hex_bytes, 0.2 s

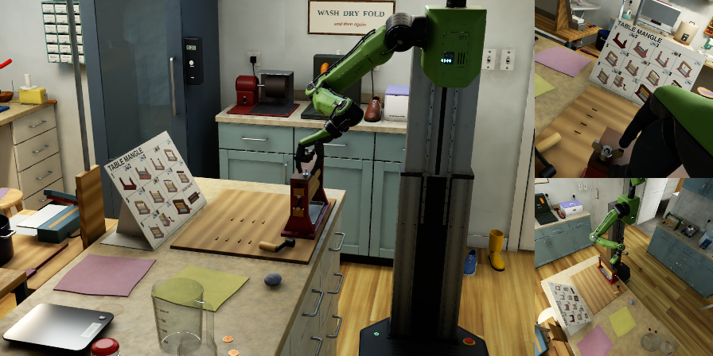R 120 661 1915, -14 96 -23, -97 -9 23, 13, tips 15 27 124, 15 66 126, 6 43 74, -10 40 66. Base. Camera 889, 0 34 94, 100 1 0

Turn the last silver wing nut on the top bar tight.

7FD7FB7967E98067FADDE800800800800800800800800800800800800800800800
